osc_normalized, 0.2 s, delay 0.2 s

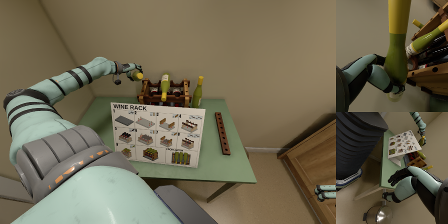R 417 -256 191, 0 1 -100, -12 99 0, 28, tips 13 19 104, 19 60 105, 5 59 106. L 423 627 260, 44 15 -88, -89 17 -42, 51, tips 14 -7 105, 20 -71 105, 5 -71 105. Base. Head 42 46. Camera 65 56 641, 50 46 -73, 67 -75 -2

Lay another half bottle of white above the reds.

[0.000, 0.000, 0.000, 0.000, 0.000, 0.000, 0.30, 0.000, 0.000, 0.000, 0.000, 0.000, 0.000, 0.000, 0.000, 0.000, 0.048, -0.051, 0.017, 0.178, 0.006, -0.144, 0.09, 0.000, 0.000, 0.000, 0.000, 0.000, 0.000, 0.000, 0.000, 0.000, 0.000, 0.000, 0.000, 0.000, 0.000]
